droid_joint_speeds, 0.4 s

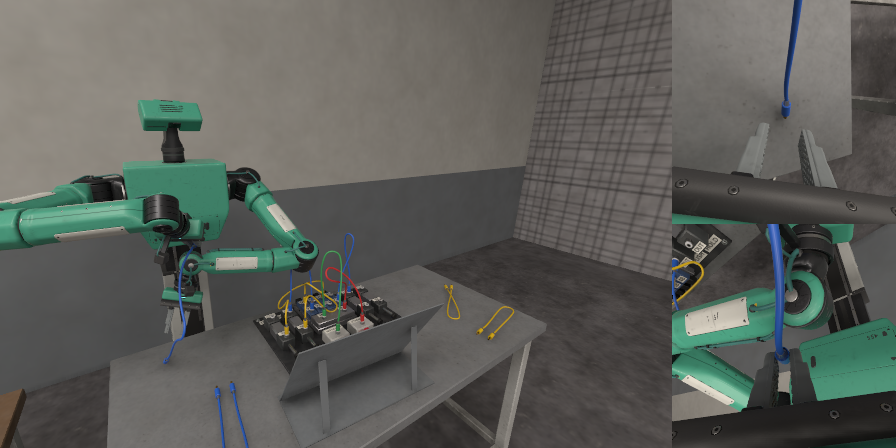R joints 91 31 -87 105 -38 83 -79, 409 -15 389, -68 38 -63, -48 -88 0, 13. L joints 56 16 -89 118 43 -79 86, 385 -96 112, 16 -35 -92, -26 -92 30, 32. Torso joints 788. Base. Camera 1354 -139 706, -80 52 -29, 54 84 1

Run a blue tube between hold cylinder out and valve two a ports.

[0.00, 0.00, 0.00, 0.00, 0.00, 0.00, 0.00, 1.00, -0.04, -0.06, 0.15, -0.40, 0.60, 0.12, -0.28, 0.71, 0.000, 0.000, 0.000, 0.000]
